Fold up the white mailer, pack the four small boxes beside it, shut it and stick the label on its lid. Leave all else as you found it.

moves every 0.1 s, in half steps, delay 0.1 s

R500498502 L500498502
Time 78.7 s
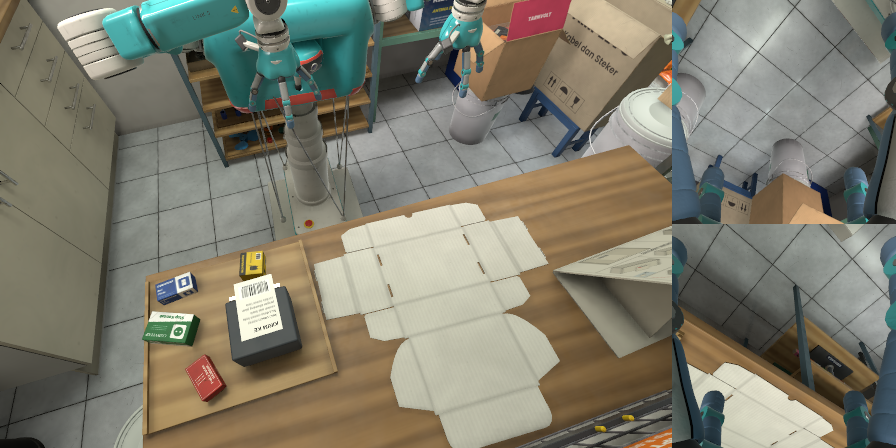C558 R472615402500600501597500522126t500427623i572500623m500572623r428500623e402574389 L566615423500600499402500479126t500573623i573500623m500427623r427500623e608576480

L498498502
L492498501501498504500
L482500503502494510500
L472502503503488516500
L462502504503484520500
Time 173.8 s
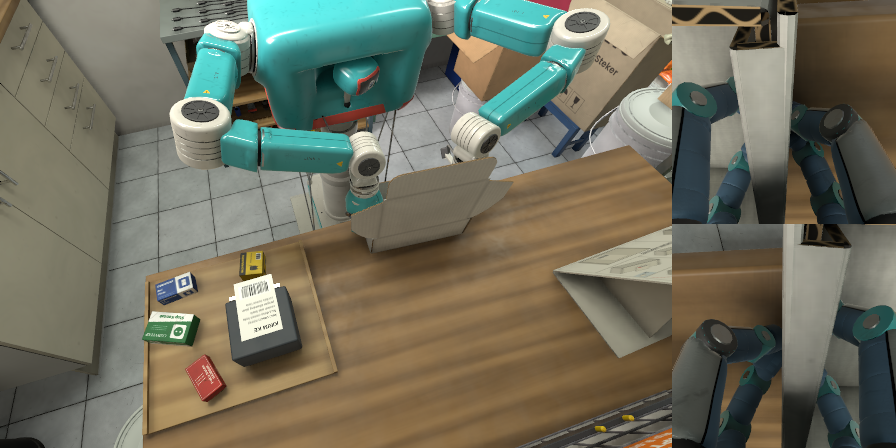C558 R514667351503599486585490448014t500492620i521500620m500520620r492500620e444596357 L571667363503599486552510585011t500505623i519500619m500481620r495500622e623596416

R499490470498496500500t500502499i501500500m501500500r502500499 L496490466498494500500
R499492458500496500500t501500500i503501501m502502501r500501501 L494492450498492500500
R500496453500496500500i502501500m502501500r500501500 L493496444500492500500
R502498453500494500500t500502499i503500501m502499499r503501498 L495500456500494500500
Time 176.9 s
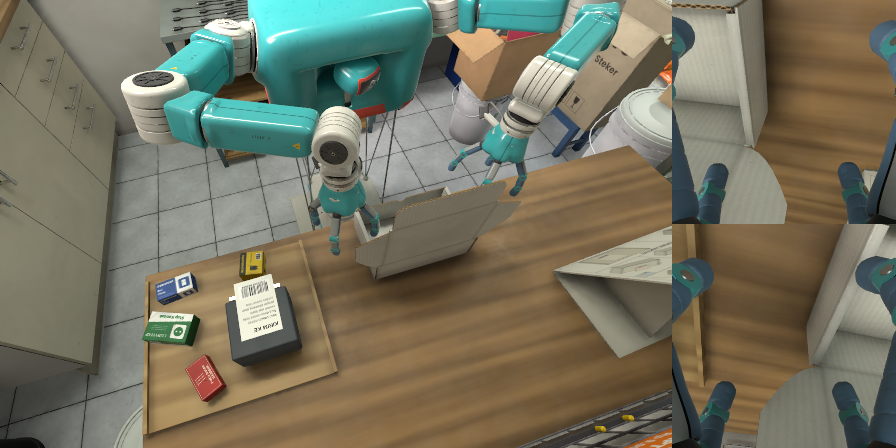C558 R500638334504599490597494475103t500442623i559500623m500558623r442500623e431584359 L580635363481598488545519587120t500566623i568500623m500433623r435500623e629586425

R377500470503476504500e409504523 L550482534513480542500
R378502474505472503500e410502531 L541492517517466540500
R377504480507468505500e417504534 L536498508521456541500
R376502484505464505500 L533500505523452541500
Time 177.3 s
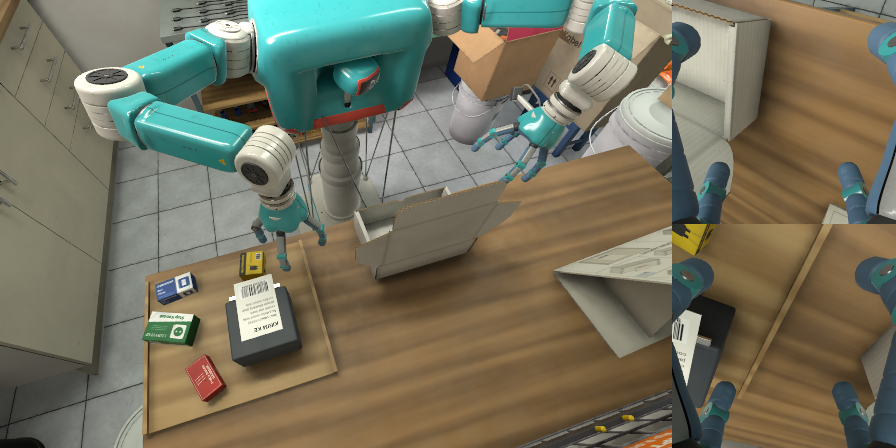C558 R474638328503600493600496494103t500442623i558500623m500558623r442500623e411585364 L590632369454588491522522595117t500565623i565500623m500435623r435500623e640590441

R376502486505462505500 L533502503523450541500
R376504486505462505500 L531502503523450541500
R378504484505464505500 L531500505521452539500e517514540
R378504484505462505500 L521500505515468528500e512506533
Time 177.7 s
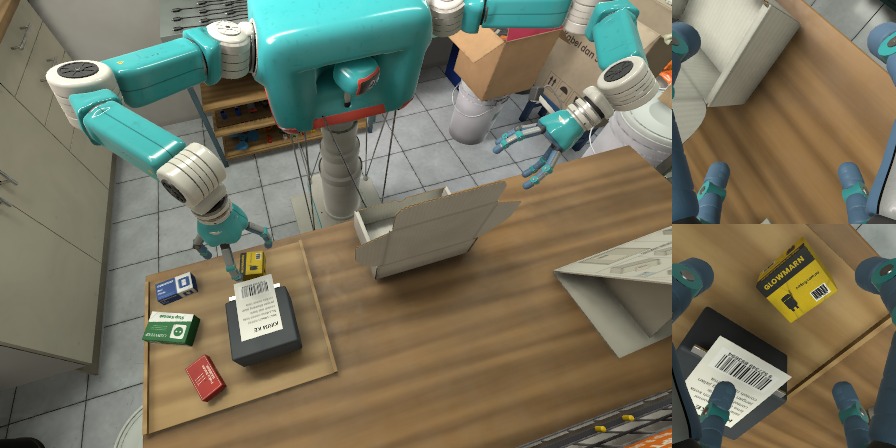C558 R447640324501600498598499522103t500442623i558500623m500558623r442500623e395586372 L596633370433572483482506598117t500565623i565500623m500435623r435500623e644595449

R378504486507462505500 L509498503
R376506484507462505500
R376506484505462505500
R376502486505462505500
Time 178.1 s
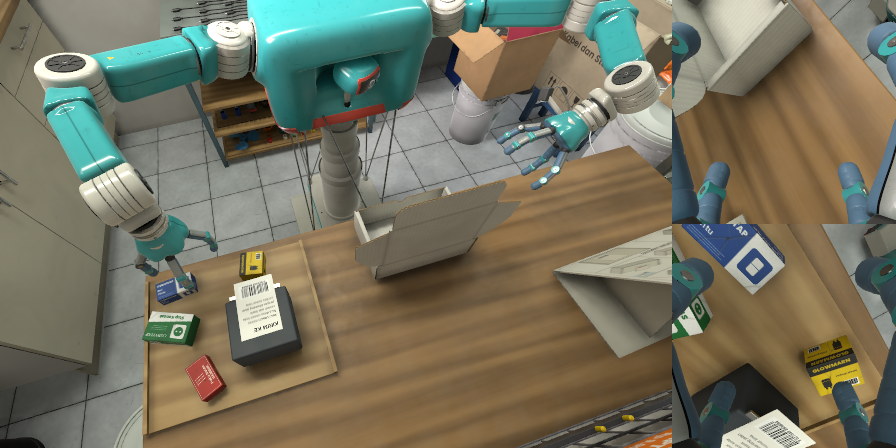C558 R421641320498600502588501547103t500442623i558500623m500558623r442500623e385587379 L598633370429567479472500596117t500565623i565500623m500435623r435500623e646595453

R380502486505464505500e485500517
R419502491503476506500
R467498497
L500498502500498500500
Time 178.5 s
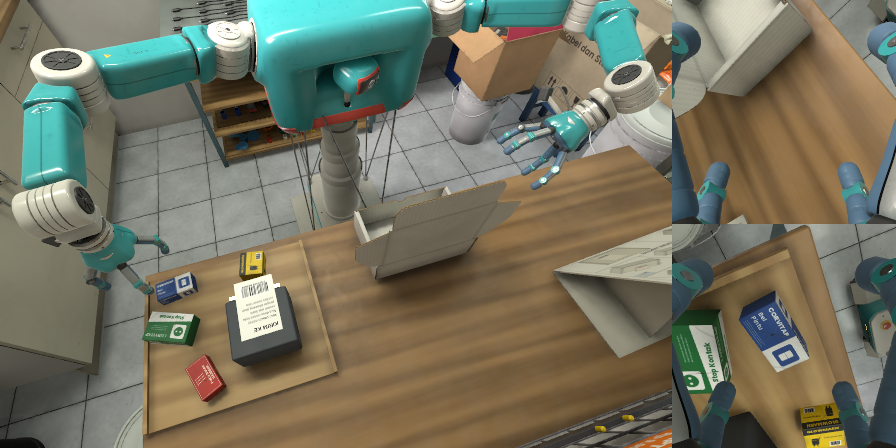C558 R400642317495600504576502565103t500442623i558500623m500558623r442500623e381588383 L598633370429567479472500596117t500565623i565500623m500435623r435500623e646595453

R500498502500498500500
hold
hold
hold
B507500500
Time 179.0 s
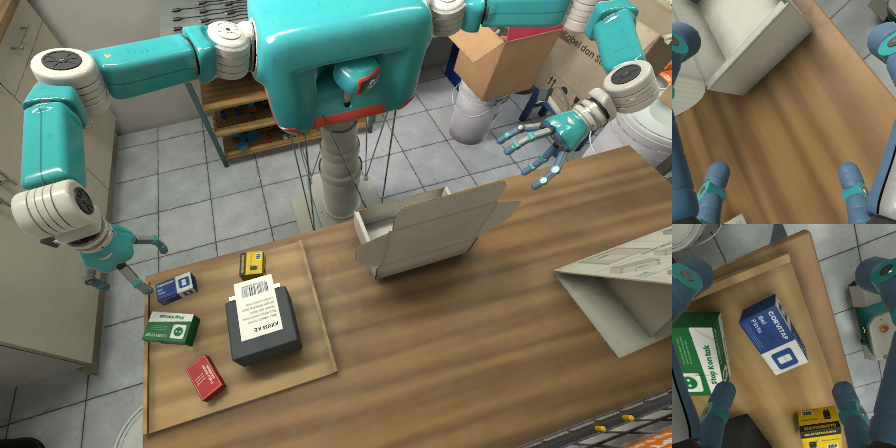C558 R400642317494600504576502565103t500442623i558500623m500558623r442500623e381588383 L598633370429567479471500596117t500565623i565500623m500435623r435500623e646595453

B521500500
B536500500
B545500500
B546500500
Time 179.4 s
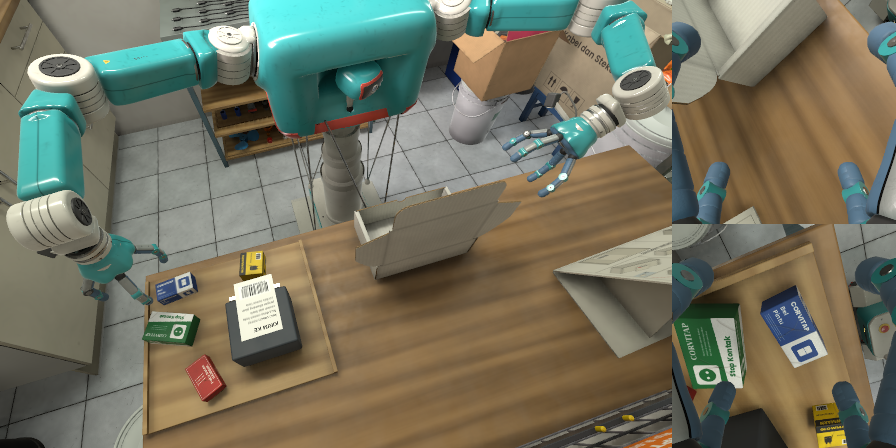C558 R403642309494600503576502565103t500442623i558500623m500558623r442500623e384588375 L600632362429567478471500596117t500565623i565500623m500435623r435500623e648595445

B539500500
R499494504 B525500500
hold
hold
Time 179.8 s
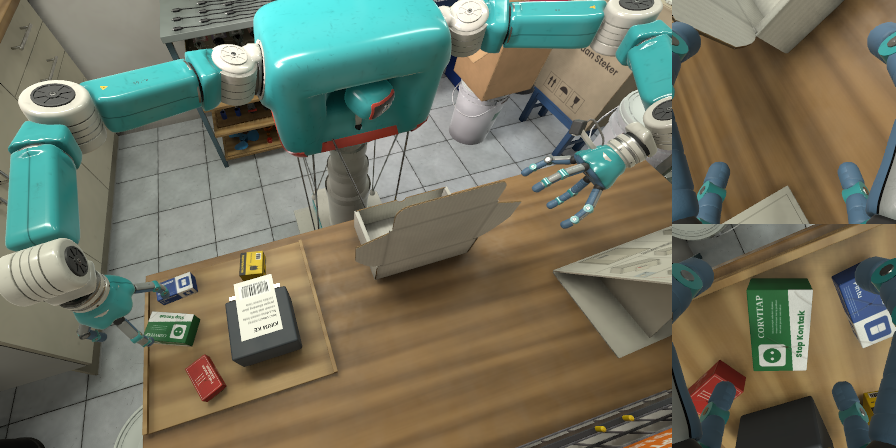C558 R408643293494600504576502565103t500442623i558500623m500558623r442500623e388588360 L605633346429567479471499596117t500565623i565500623m500435623r435500623e653595429

hold
hold
hold
hold
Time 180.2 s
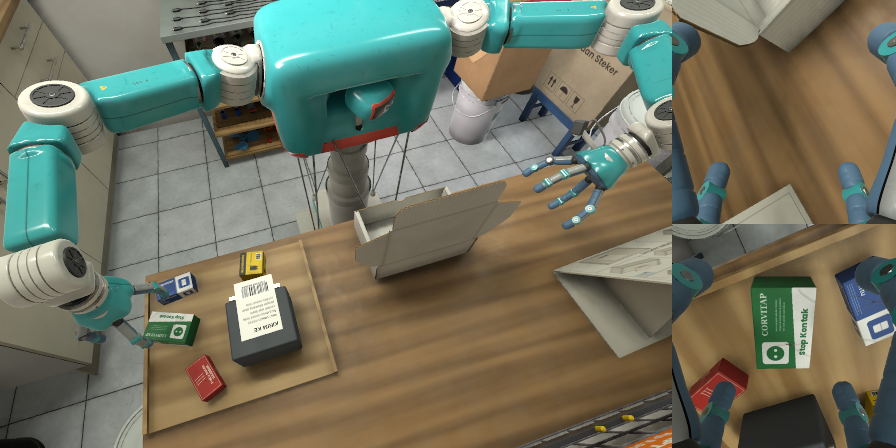C558 R408642293494600504576502565103t500442623i558500623m500558623r442500623e388588359 L605633346429567479471500596117t500565623i565500623m500435623r435500623e653595429

R503496506
R507498505
R507498505500502500500
hold
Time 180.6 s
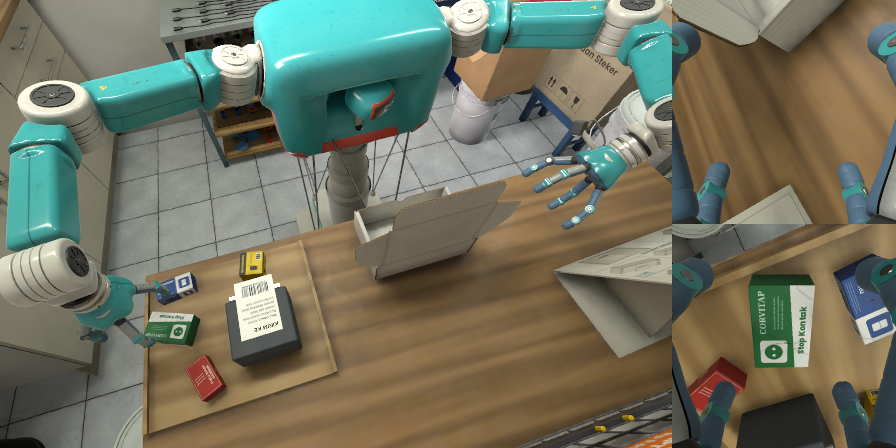C558 R408642293494600504576502565103t500442623i558500623m500558623r442500623e388588359 L605633346429567479471500596117t500565623i565500623m500435623r435500623e653595429

hold
hold
Rt500499500
R498496502
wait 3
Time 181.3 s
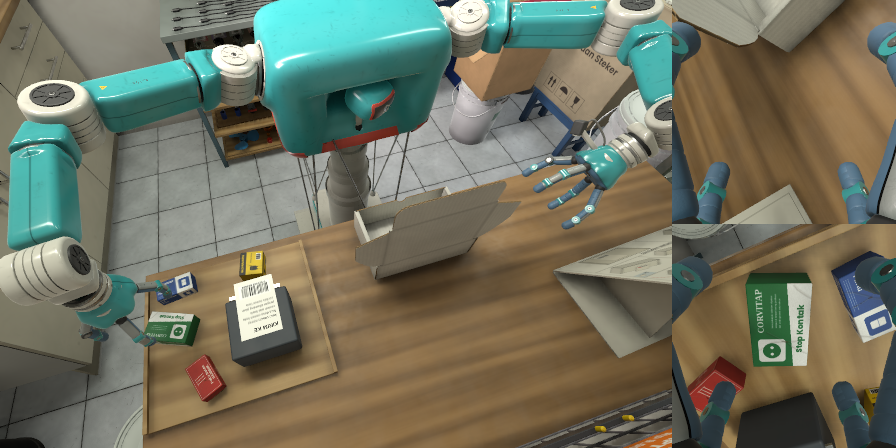C558 R408642294494600504576502565104t500441623i558500623m500558623r442500623e388588360 L605633346429567479471500596117t500565623i565500623m500435623r435500623e653595429

R512522502t500505500i496500500m500495500r505500500
R526546500
R534558498i496500500m500495500r505500500
R530556497t500502500i496500500m500495500r505500500
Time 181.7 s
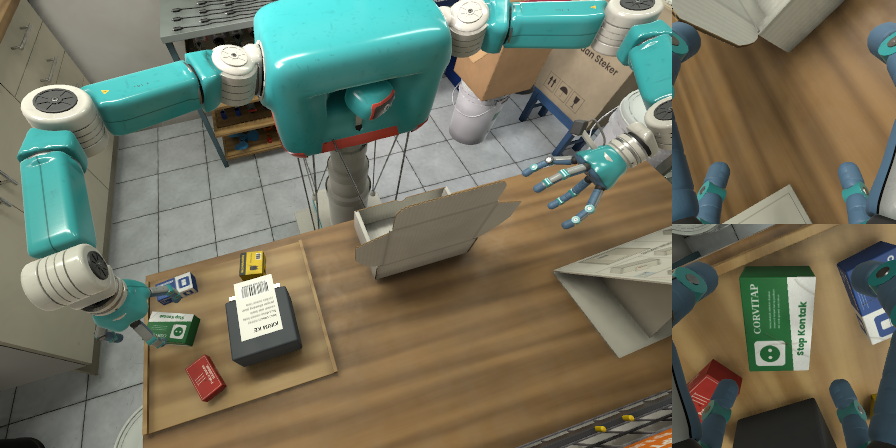C558 R412649294494600504576502565096t500445623i555500623m500554623r445500623e389589359 L605633346429567479471500596117t500565623i565500623m500435623r435500623e653595429

R518560501t500502500i496500500m500495500r505500500
R506560501t500502500i495500500m500495500r505500500
R500538502t500503500i495500500m500495500r501500500
Rt500503500i495500500m500495500r499500500
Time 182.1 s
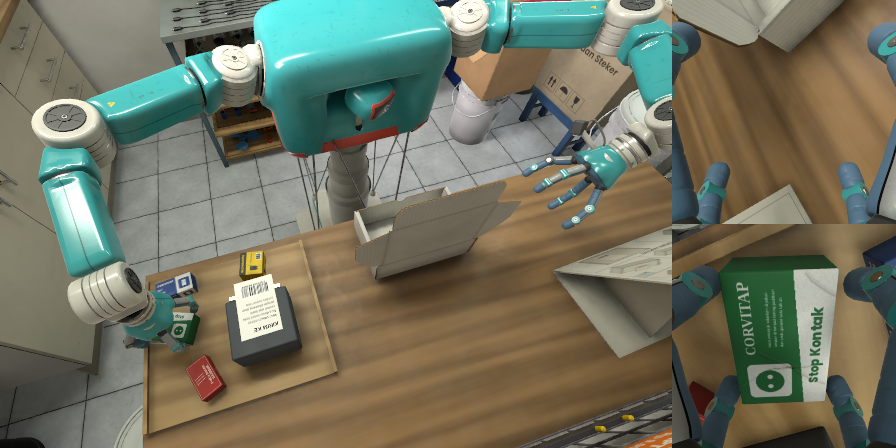C558 R415662293494600504576502565088t500448623i551500623m500549623r451500623e390594356 L605633346429567479471500596117t500565623i565500623m500435623r435500623e653595429

Rt500504500i495500500m500495500
Rt500504500i495500500m500495500
Rt500504500i495500500m500500501
Rt500499500i499500500m500499500r501500500
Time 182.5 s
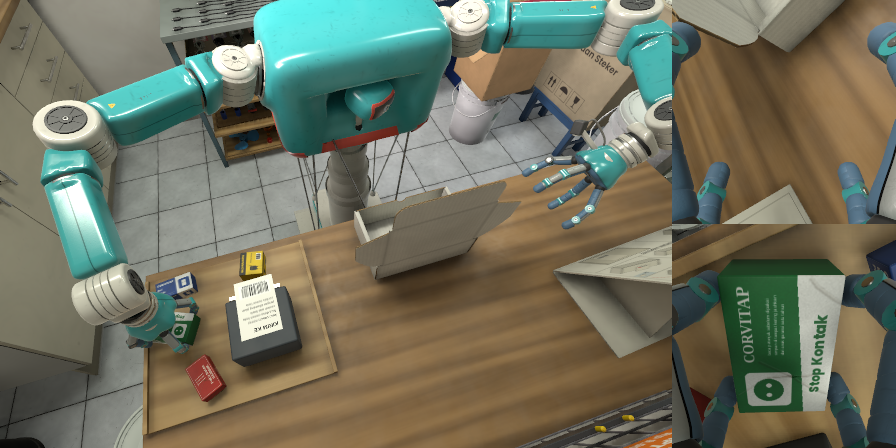C558 R415662293494600504576502565081t500451623i546500623m500545623r449500623e390595356 L605633346429567479471500596117t500565623i565500623m500435623r435500623e653595429

Rt500504500i493500499m500492499r509500500
Rt500509499i486500498m500484498r516500499
Rt500513499i482500497m500482497r519500498
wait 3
R498496500
hold
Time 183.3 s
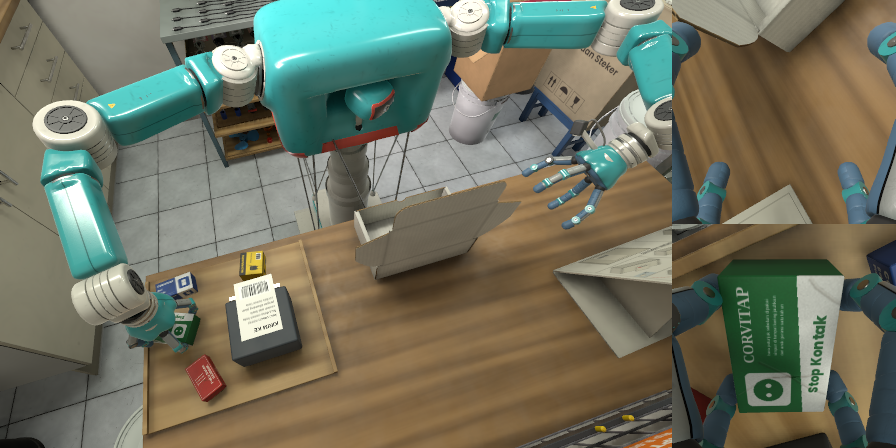C558 R415662293494600504576502565076t500453623i543500623m500543623r452500623e390595356 L605633346429567479471500596117t500565623i565500623m500435623r435500623e653595429

hold
hold
R500482502
R500468502
R500462502
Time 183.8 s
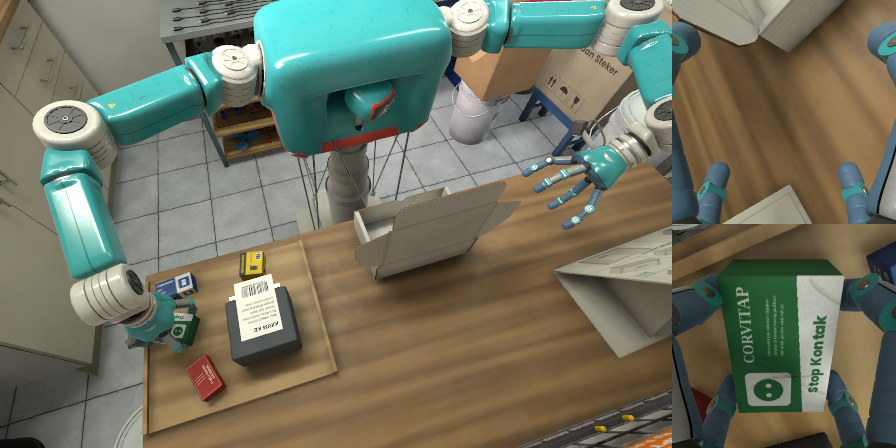C558 R415660293494600504576502565076t500453623i543500623m500543623r452500623e390594356 L605633346429567479471500596117t500565623i565500623m500435623r435500623e653595429

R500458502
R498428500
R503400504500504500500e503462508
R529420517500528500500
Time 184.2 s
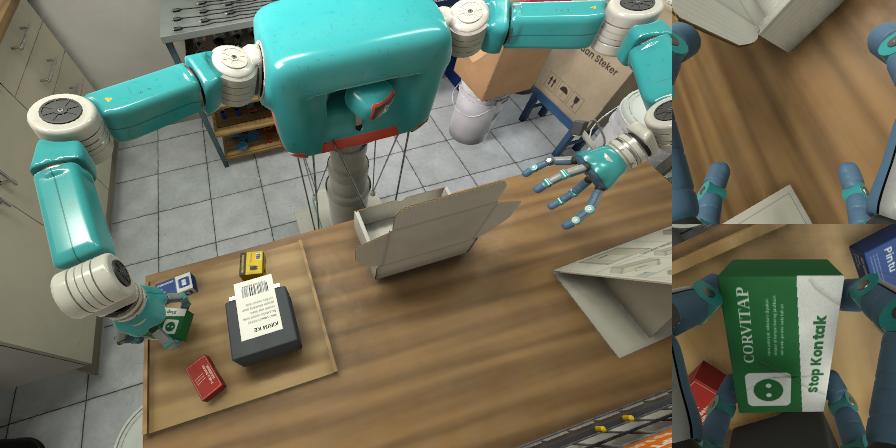C558 R415648293494600504576502564076t500453623i543500623m500543623r452500623e390589357 L605633346429567479471500596117t500565623i565500623m500435623r435500623e653595429

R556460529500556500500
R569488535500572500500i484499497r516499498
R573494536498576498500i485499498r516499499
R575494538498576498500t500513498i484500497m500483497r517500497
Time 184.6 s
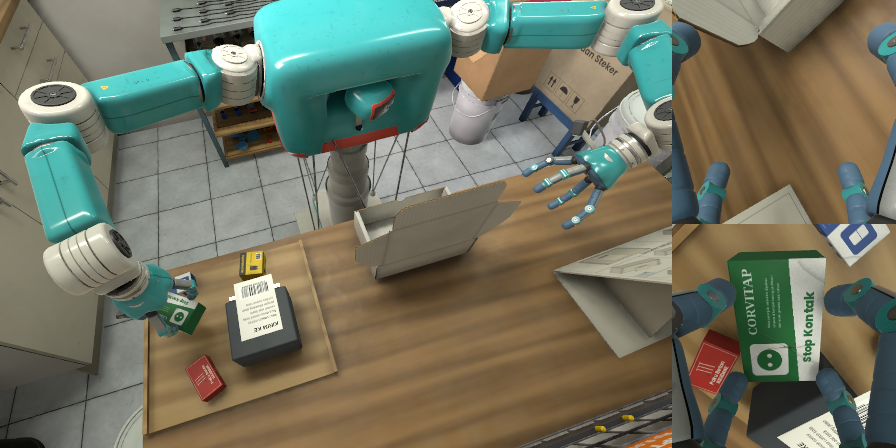C558 R425640298496600506594502535061t500460623i534500622m500534622r461500622e391587357 L605633346429567479471500596117t500565623i565500623m500435623r435500623e653595429

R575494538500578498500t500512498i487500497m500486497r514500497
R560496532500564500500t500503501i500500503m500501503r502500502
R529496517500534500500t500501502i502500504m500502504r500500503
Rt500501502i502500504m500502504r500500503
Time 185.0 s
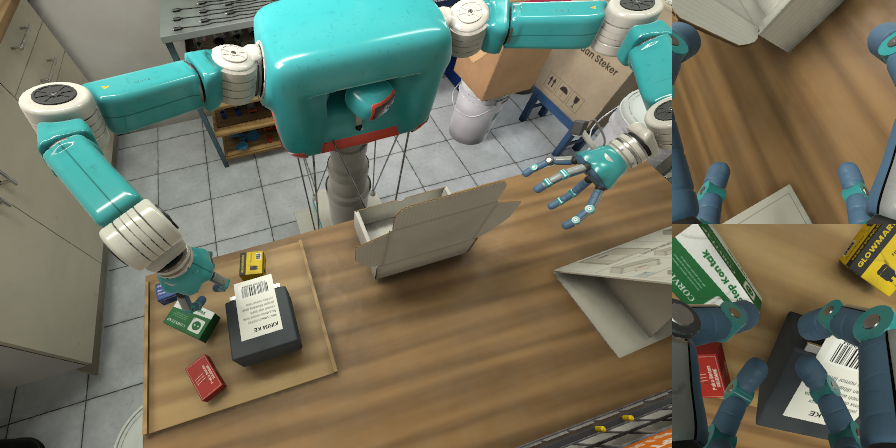C558 R440640306499600506599502483035t500472621i521500620m500520620r476500620e392586356 L605633346429567479471500596117t500565623i565500623m500435623r435500623e653595429

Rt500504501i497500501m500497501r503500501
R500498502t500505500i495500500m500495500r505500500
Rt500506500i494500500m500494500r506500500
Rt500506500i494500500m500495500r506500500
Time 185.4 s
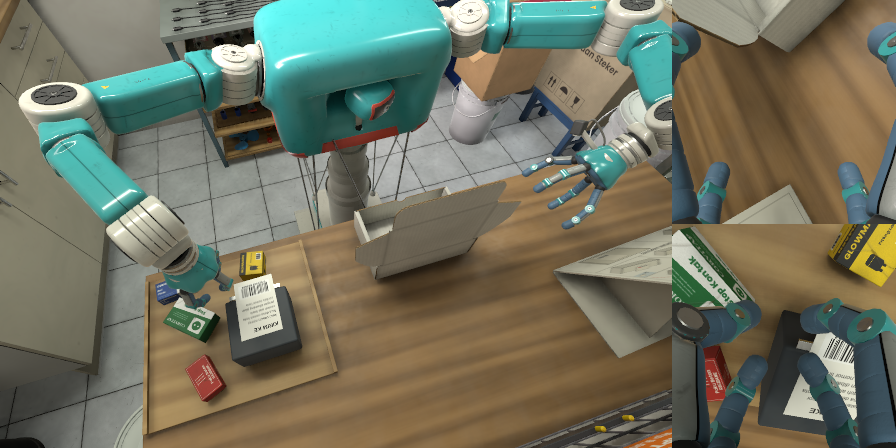C558 R441640307500600506598502479034t500474623i522500623m500521623r476500623e392586356 L605633346429567479471500596117t500565623i565500623m500435623r435500623e653595429

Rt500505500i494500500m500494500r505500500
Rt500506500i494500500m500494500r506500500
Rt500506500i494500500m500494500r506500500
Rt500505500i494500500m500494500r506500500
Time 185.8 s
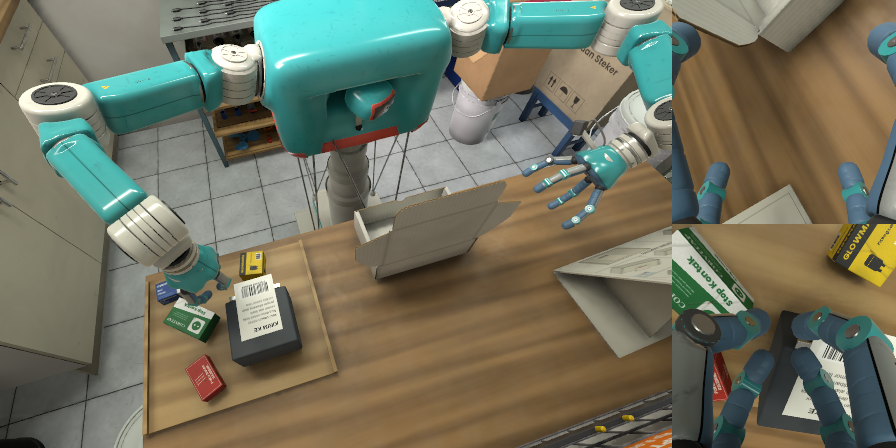C558 R441640307500600506598502479021t500481623i515500624m500515624r482500623e392586356 L605633346429567479471500596117t500565623i565500623m500435623r435500623e653595429

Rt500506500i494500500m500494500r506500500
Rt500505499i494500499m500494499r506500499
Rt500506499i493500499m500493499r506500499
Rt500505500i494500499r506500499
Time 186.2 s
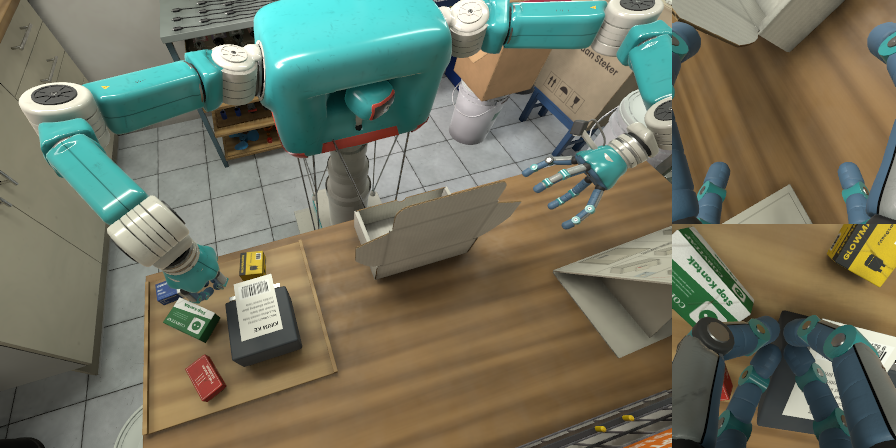C558 R441640307500600506598502479007t500488623i509500624m500509624r489500624e392586356 L605633346429567479471500596117t500565623i565500623m500435623r435500623e653595429

Rt500504500r505500500
R478500512496504501500t500492500i510500499m500510499r491500500
R438504531492510501500t500483499i519500498m500519498r482500499
R408508546490514504500t500480500i526500499m500526499r475500499
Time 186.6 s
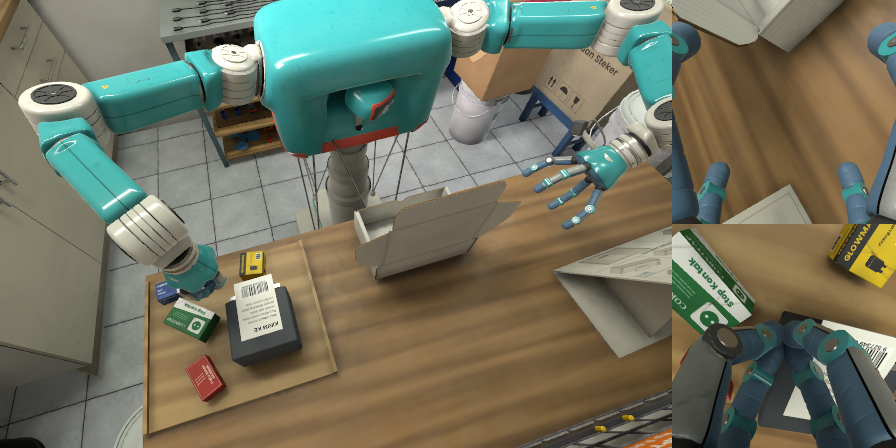C558 R439640307499600506598502478005t500490623i508500624m500508624r491500624e391586357 L605633346429567479471500596117t500565623i565500623m500435623r435500623e653595429

R399508551490514504500t500475500i529500500m500529500r471500500
R401510549490514504500t500472500i529500500m500529500r471500500
R403510549490516504500
R425506539492512501500
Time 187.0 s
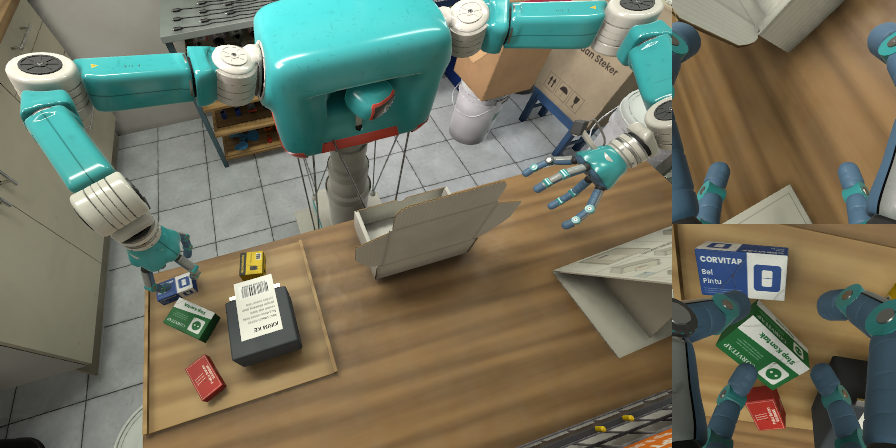C558 R419642317497600498595502468065t500461624i538500624m500539624r461500624e378583376 L605633346429567479471500596117t500565623i565500623m500435623r435500623e653595429

R465502520
Rt500499500
hold
R500496500i501500500
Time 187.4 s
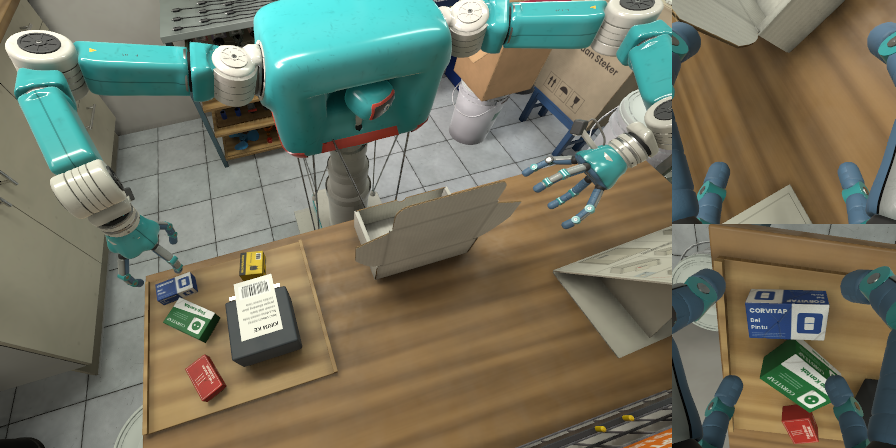C558 R409644321497600495593501463088t500449623i550500623m500550623r450500623e375581386 L605633346429567479471500596117t500565623i565500623m500435623r435500623e653595429

R501508494t500506500i495500500m500495500r505500500
R507534481
R511552472i495500500m500495500r505500500
R511558470t500504500i495500500m500495500r505500500
